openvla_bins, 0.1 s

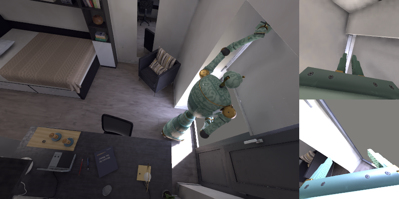R 827 210 1570, 49 -44 75, 67 74 0, 110. L 1074 -701 1026, 67 -68 29, 74 61 -27, 16. Base. Camera 2445, 11 -51 -85

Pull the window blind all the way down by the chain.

128 128 128 128 128 128 255 136 116 130 128 127 127 31 128 128 128
